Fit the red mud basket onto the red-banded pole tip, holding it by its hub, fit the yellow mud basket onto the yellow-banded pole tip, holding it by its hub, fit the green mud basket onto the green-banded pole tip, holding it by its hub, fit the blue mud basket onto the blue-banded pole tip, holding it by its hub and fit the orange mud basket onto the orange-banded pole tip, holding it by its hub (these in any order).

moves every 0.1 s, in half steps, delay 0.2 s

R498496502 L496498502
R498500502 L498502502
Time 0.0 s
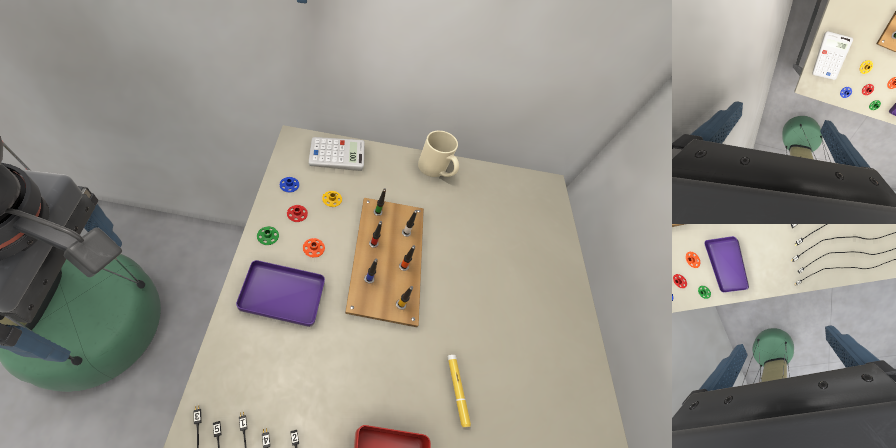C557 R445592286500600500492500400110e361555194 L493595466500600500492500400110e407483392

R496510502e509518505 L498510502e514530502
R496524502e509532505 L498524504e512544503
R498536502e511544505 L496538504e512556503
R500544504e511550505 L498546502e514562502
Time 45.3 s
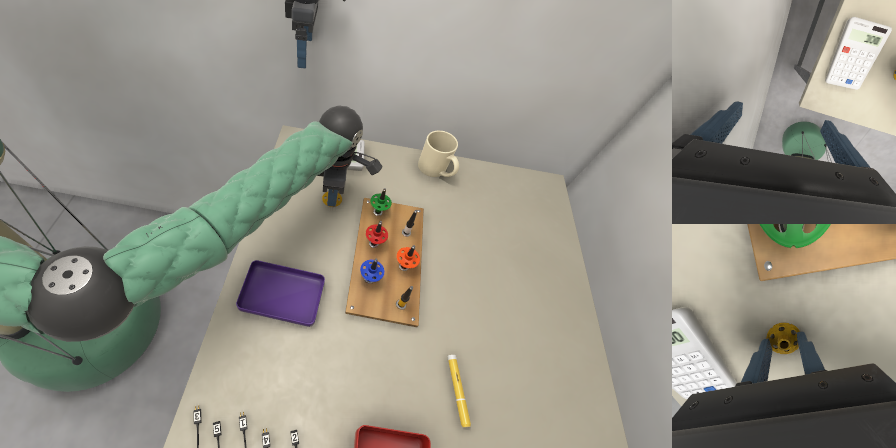C557 R514678388500600499492499400036e428611295 L493633467500600500492500400110e407520391

hold
hold
hold
hold
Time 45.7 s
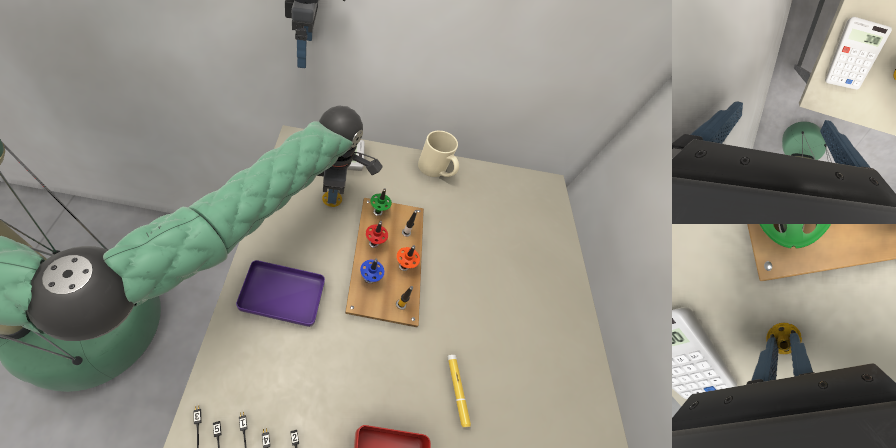C557 R514678388500600499492499400017e428611295 L493633467500600500492500400110e407520391

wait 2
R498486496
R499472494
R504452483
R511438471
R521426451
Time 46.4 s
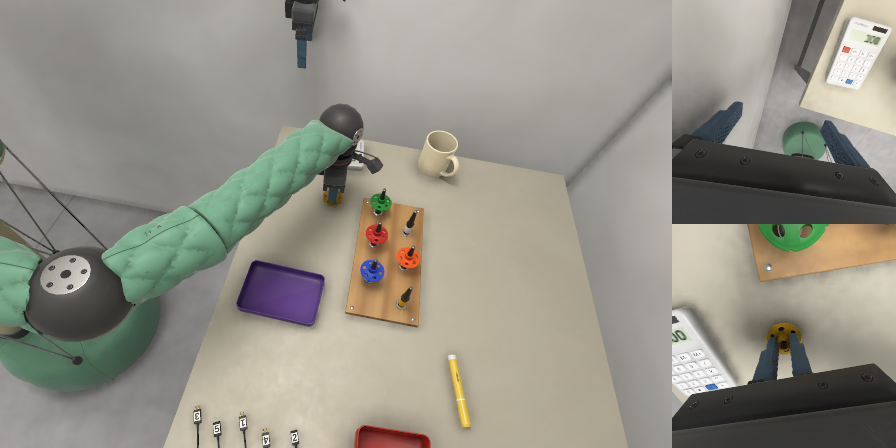C557 R514676388500600499492499400017e428610295 L493633467500600500492500400110e407520391

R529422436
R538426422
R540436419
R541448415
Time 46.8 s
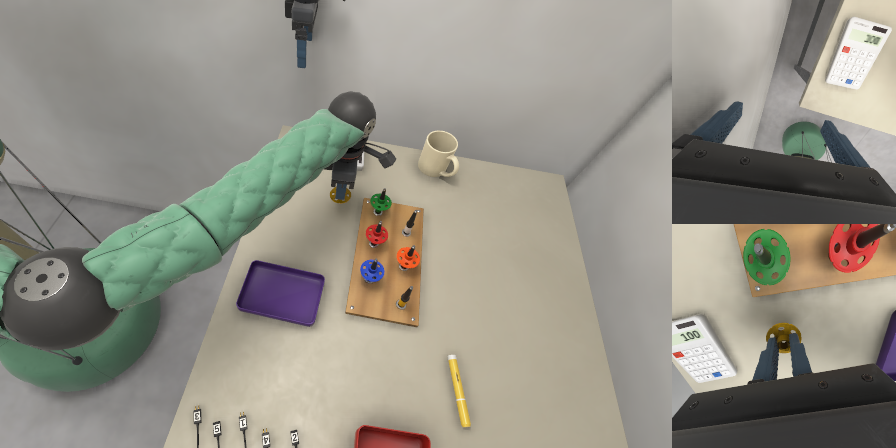C557 R519662379500600499492499400017e428603290 L493633467500600500492500400110e407520391

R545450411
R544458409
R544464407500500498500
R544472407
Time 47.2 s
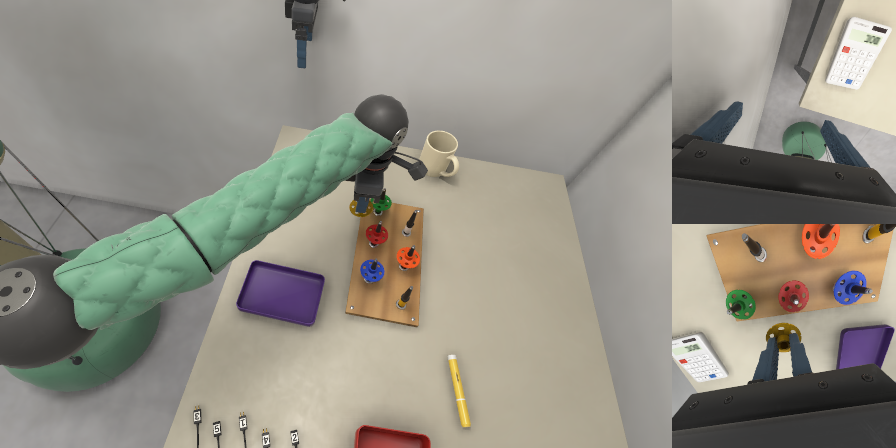C557 R529650361499600500492500400017e427597284 L493633467500600500492500400110e407520391

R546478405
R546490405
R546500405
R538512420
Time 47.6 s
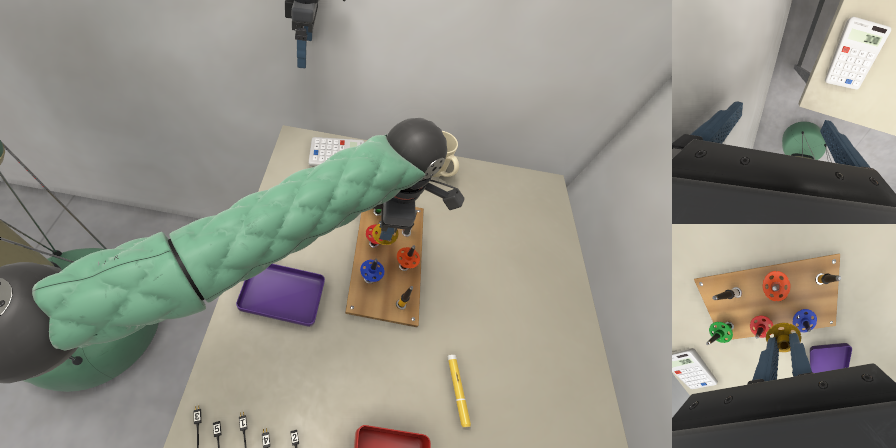C557 R539645341500600500492500400017e426594280 L493633467500600500492500400110e407520391

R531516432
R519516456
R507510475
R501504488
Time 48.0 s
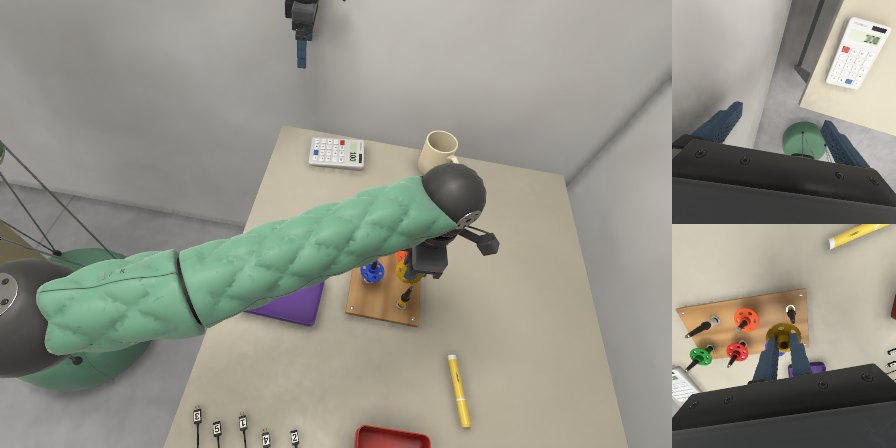C557 R548647323500600500492500400017e427594282 L493633467500600500492500400110e407520391

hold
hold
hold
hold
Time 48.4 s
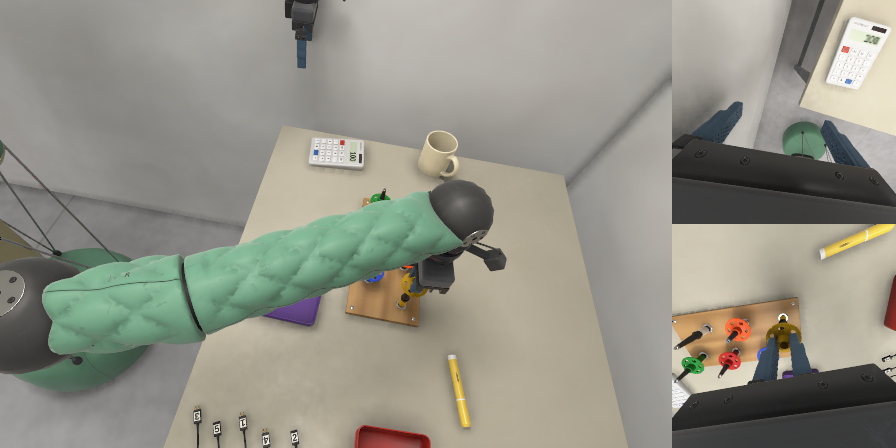C557 R550649319500600500492500400017e427595283 L493633466500600500492500400110e407520391

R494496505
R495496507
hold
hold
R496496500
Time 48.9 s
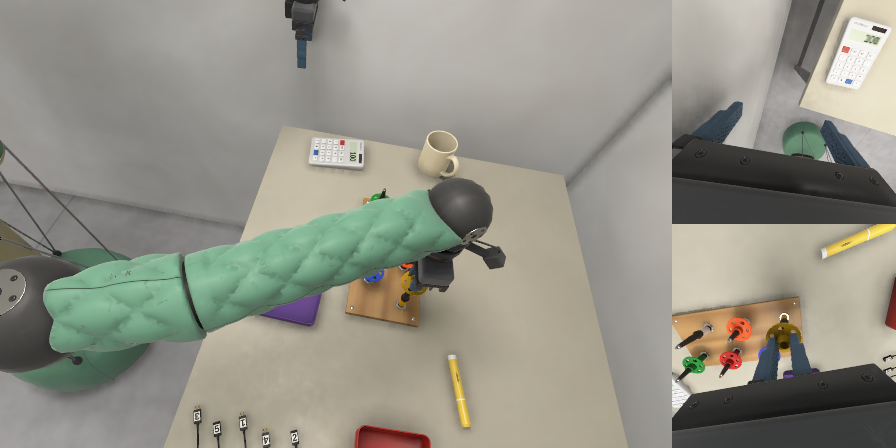C557 R550649320500600500492500400017e427595283 L493633467500600500492500400110e407520391

hold
R496500500
R496508500
R496520498
R496536498
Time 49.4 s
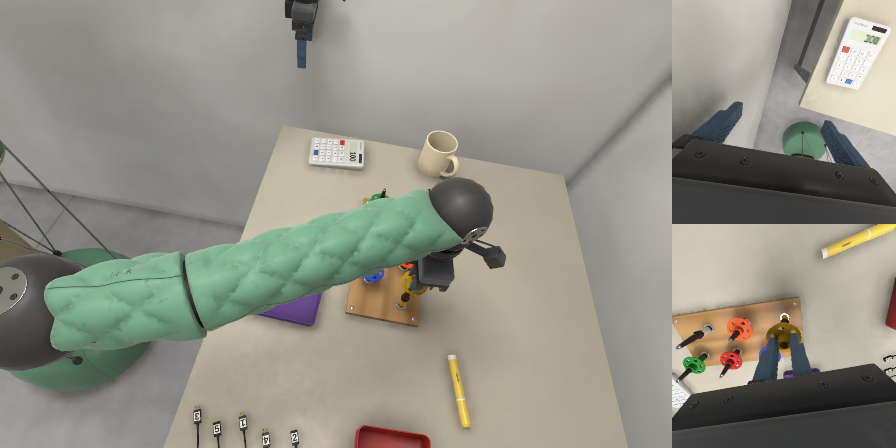C557 R550649320500600500492500400017e427595284 L493633467500600500492500400110e407520391

R496546500
R496548500
R496540500
R494530501
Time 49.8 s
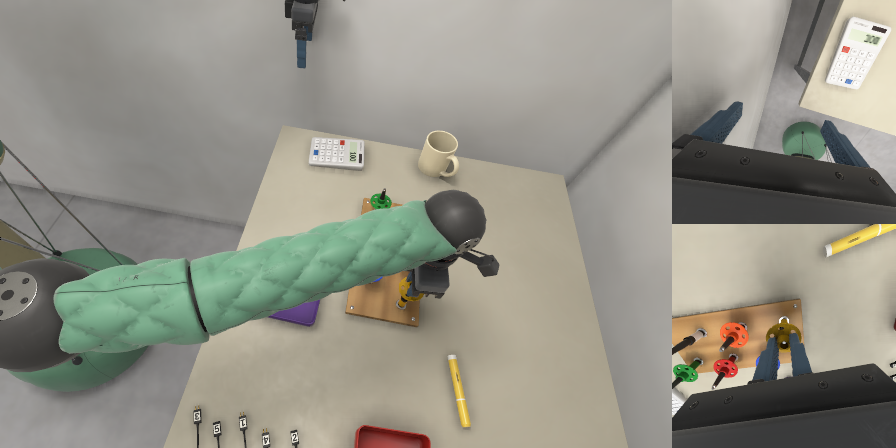C557 R550656320500600500492500400017e427599284 L493633467500600500492500400110e407520391

R494522503
R496520502
R496528502
R496530500
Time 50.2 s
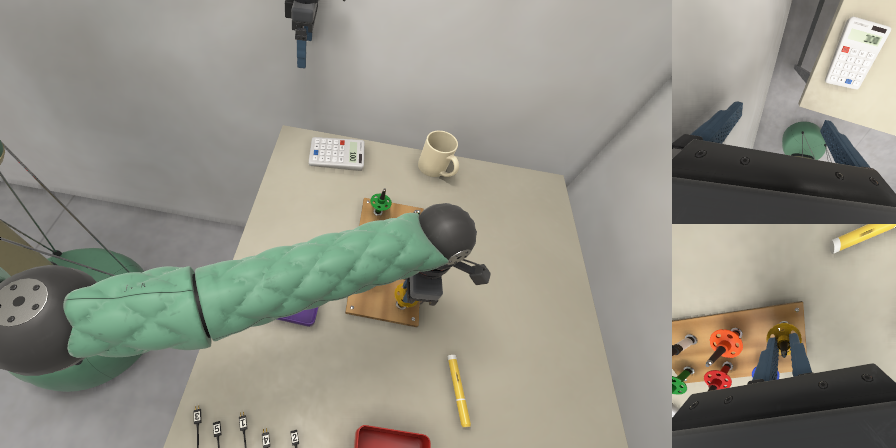C557 R550662320500600500492500400017e427602284 L493633467500600500492500400110e407520391

R496530500
R494532501
R494532503
hold
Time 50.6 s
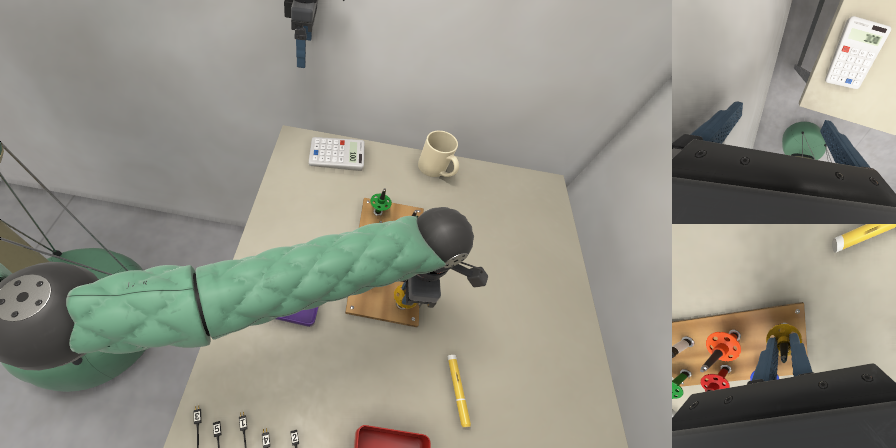C557 R550665320501600500492500400017e427604285 L493633467500600500492500400110e407520391

hold
hold
R498496500
R496490500
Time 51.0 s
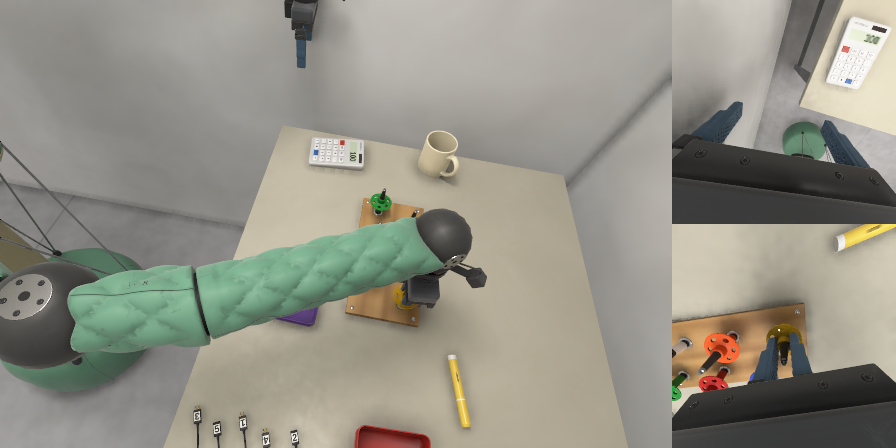C557 R550666320501600500492500400017e427604286 L493633467500600500492500400110e407521391

R496488502
hold
hold
hold
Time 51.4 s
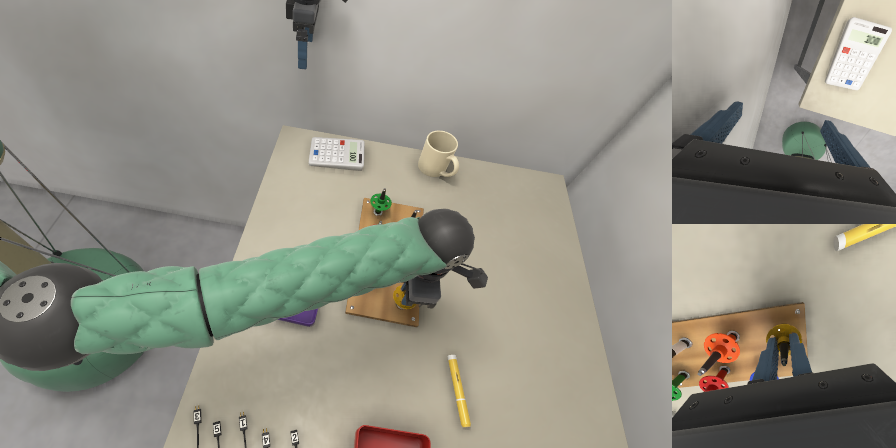C557 R550666320499600500492500400017e427604285 L493633467499600500492500400110e407521391

R496490502
R496492502500500498519
hold
hold
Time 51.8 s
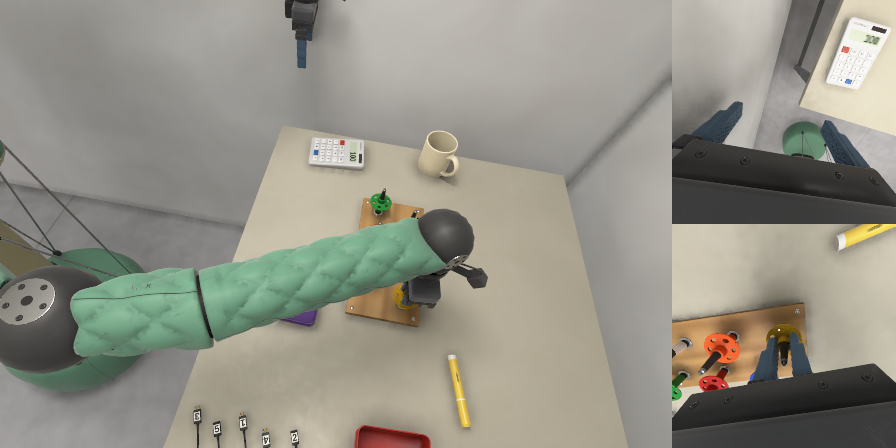C557 R550666320499600500492500400017e427604285 L493633467500600500492500400110e406520391

R494496501
R494496501
R496488500
R496478500
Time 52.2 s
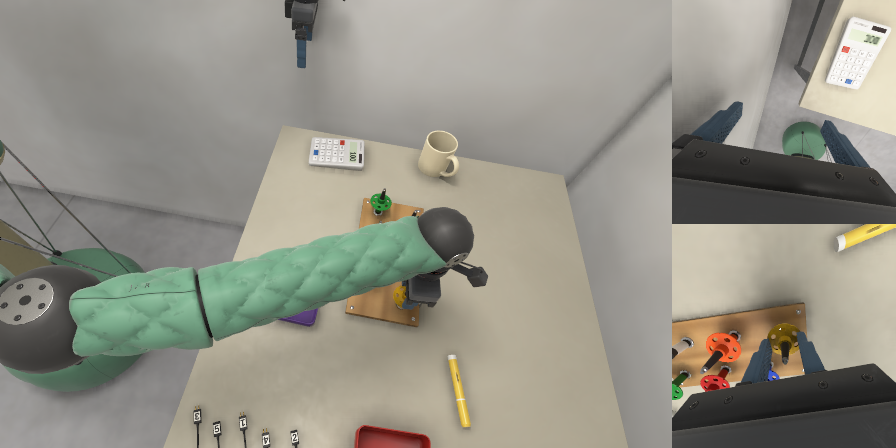C557 R550665320500600500492500400036e427603284 L493633467500600500492500400110e407520391

R494460501
R494442501
R490424499
R484412500
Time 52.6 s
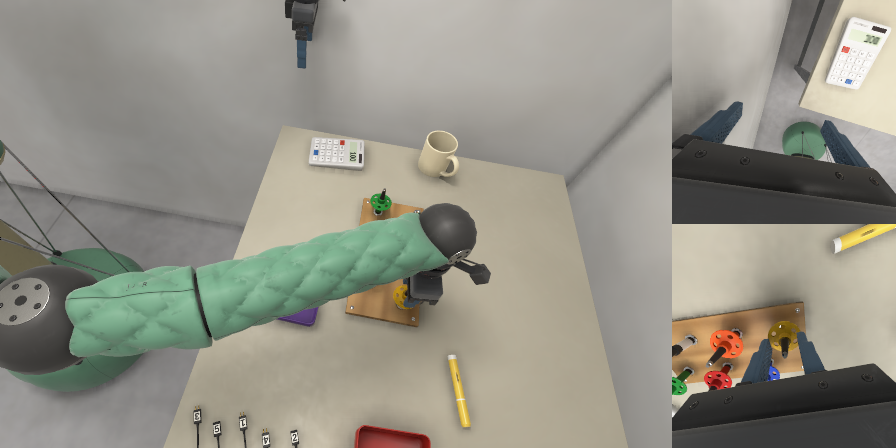C557 R550661320500600500492500400036e427601284 L493633467500600500492500400110e407520391

R470410499
R458418501
R454432499
R456452501
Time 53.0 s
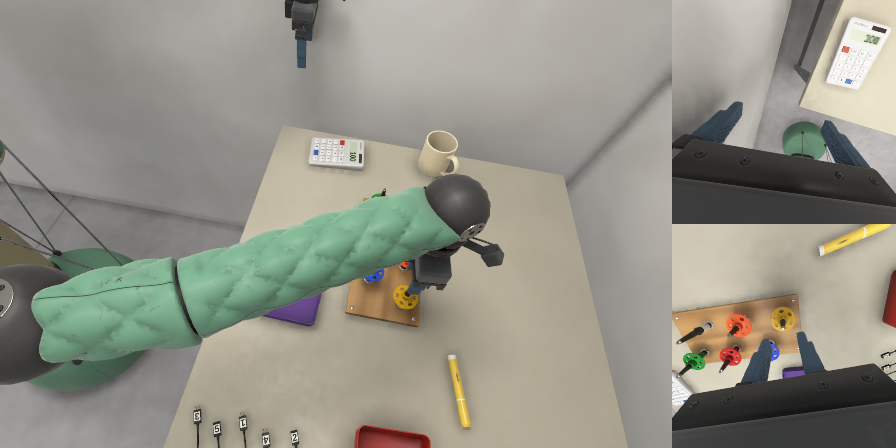C557 R547644320500600500492500400036e426593279 L493633467500600500492500400110e406520391

R466468500
R478482500
R488490501
hold
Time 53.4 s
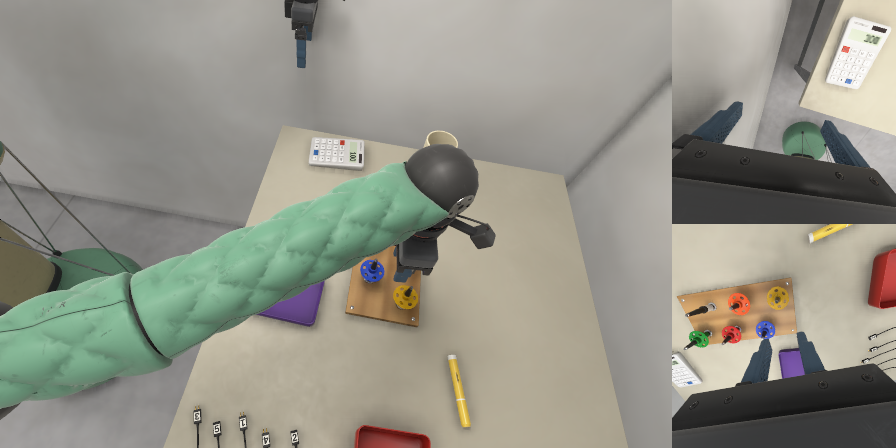C557 R539634319501600500492500400036e422588268 L493633467500600500492500400110e407520391

hold
R496496502
hold
hold
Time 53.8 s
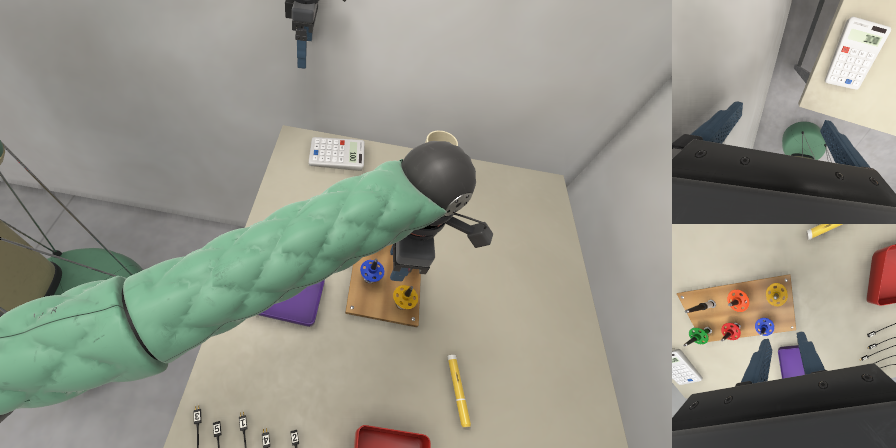C557 R538633319500600500492500400036e422588266 L493633466500600500492500400110e407520391

hold
hold
hold
hold
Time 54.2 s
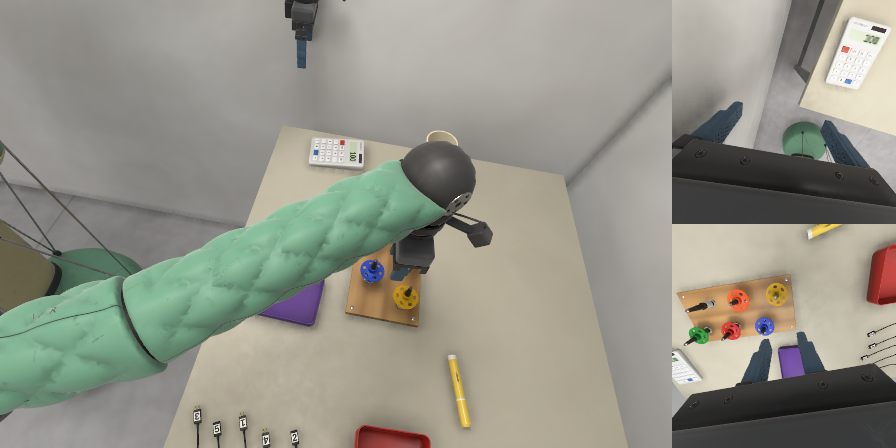C557 R538633319500600500492500400036e422588266 L493633466500600500492500400110e407520391

hold
hold
hold
hold
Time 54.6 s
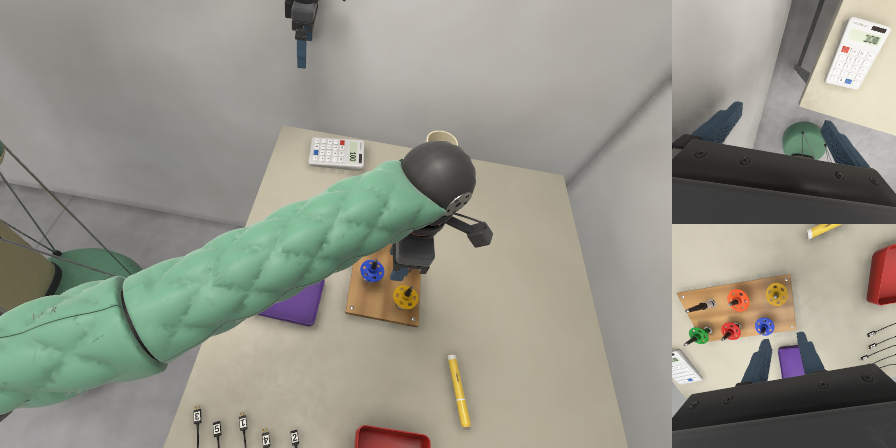C557 R538633319500600500492500400036e422588266 L493633466500600500492500400110e407520391

done
